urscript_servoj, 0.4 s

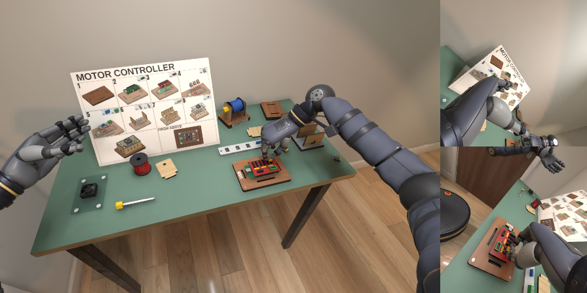R joints 45 49 -37 82 97 -87 -70, 527 -279 56, 1 4 -100, 1 100 4, 0, tips 16 37 124, 16 59 125, 7 45 63, -10 43 56, -22 42 51. L joints 8 19 15 121 78 -56 61, 519 194 262, 22 -97 13, -97 -21 11, 96, tips 15 12 123, 21 -106 124, 4 -106 125, -13 -107 122, -28 -104 102. Torso joints 646. Base. Head -14 46. Camera 128 -19 559, 68 -16 -71, -23 -97 0
servoj([0.7898, 0.8534, -0.6428, 1.4352, 1.6980, -1.5205, -1.2205]) # right
rq_move(255) # right
set_thumb([0.016, 0.037, 0.124]) # right
set_index([0.016, 0.059, 0.125]) # right
set_middle([0.007, 0.045, 0.063]) # right
set_ring([-0.010, 0.043, 0.056]) # right
set_little([-0.022, 0.042, 0.051]) # right
servoj([0.1363, 0.3325, 0.2601, 2.1149, 1.3614, -0.9720, 1.0723]) # left
rq_move(0) # left
set_thumb([0.015, 0.012, 0.123]) # left
set_index([0.021, -0.106, 0.124]) # left
set_middle([0.004, -0.106, 0.125]) # left
set_ring([-0.013, -0.107, 0.122]) # left
set_little([-0.028, -0.104, 0.102]) # left
set_torso([0.646])
set_base([0.000, 0.000, 0.0000])
set_head([-0.2360, 0.7961])

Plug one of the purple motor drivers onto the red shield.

servoj([0.7797, 0.8513, -0.6457, 1.4277, 1.6944, -1.5149, -1.2315]) # right
set_thumb([0.021, 0.070, 0.107]) # right
set_index([0.023, 0.026, 0.107]) # right
set_ring([-0.011, 0.042, 0.056]) # right
servoj([0.1386, 0.3326, 0.2582, 2.1136, 1.3591, -0.9721, 1.0739]) # left
set_base([0.000, 0.000, 0.0005])
